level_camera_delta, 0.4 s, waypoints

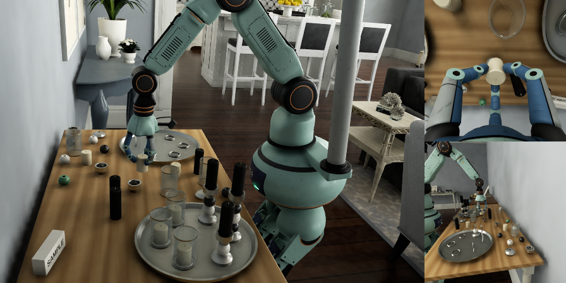R -173 528 1066, 0 100 0, -30 0 -95, 30, tips 0 -22 146, 20 12 146, -21 12 146. Base. Camera 650, 4 39 92, 100 -9 0

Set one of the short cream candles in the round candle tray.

R500500501500500500485t500511495i486492494m513492494 B480465500
